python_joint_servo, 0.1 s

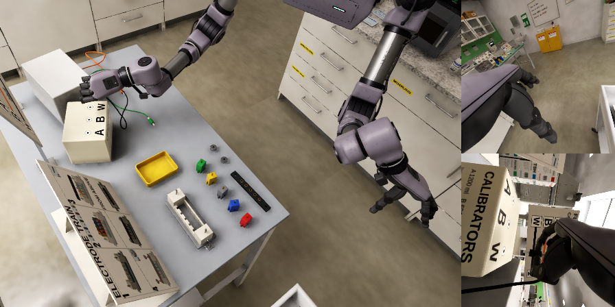R joints 6 20 77 -56 -39 22, 544 -543 196, 15 -87 -47, 97 4 23, 2, tips 17 34 108, 22 57 110, 5 45 64, -12 43 57, -28 40 52. L joints 28 3 94 -48 -109 83, 513 424 324, 21 20 -96, 22 -96 -15, 96, tips 15 12 123, 26 -105 124, 5 -106 125, -16 -106 122, -40 -102 103. Torso joints 655. Base. Camera 1057 148 1012, -56 -18 -81, -47 87 13
right.servo_j([0.097, 0.342, 1.352, -0.985, -0.684, 0.386])
right.gripper.move(0.002)
right.move_thumb(0.017, 0.034, 0.108)
right.move_index(0.022, 0.057, 0.110)
right.move_middle(0.005, 0.045, 0.064)
right.move_ring(-0.012, 0.043, 0.057)
right.move_little(-0.028, 0.040, 0.052)
left.servo_j([0.494, 0.055, 1.642, -0.846, -1.910, 1.445])
left.gripper.move(0.096)
left.move_thumb(0.015, 0.012, 0.123)
left.move_index(0.026, -0.105, 0.124)
left.move_middle(0.005, -0.106, 0.125)
left.move_ring(-0.016, -0.106, 0.122)
left.move_little(-0.040, -0.102, 0.103)
torso.move(0.655)
base.move(0.000, 0.000, 0.000)

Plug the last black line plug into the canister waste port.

right.servo_j([0.102, 0.332, 1.286, -1.046, -0.656, 0.445])
right.gripper.move(0.000)
right.move_thumb(0.017, 0.038, 0.106)
right.move_index(0.022, 0.053, 0.107)
right.move_little(-0.028, 0.039, 0.051)
base.move(0.000, 0.000, 0.001)
